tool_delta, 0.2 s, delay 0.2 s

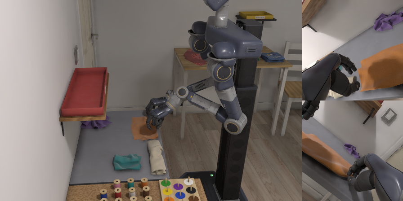R -2 921 1658, -49 87 -11, -84 -50 -20, 0, tips 16 42 123, 24 55 125, 6 53 124, -10 43 56, -22 42 51. L 18 873 1445, -21 98 -7, 91 22 36, 28, tips 15 -26 124, 23 -69 125, 6 -68 125, -10 -40 66, -22 -40 59. Base. Camera 942, 0 44 90, 100 0 0

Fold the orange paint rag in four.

R500500501t501516493i498490496m500492496r500500500l501500501 L500485523488496472500t500500500i500500500r500500499l500500500 B500500500
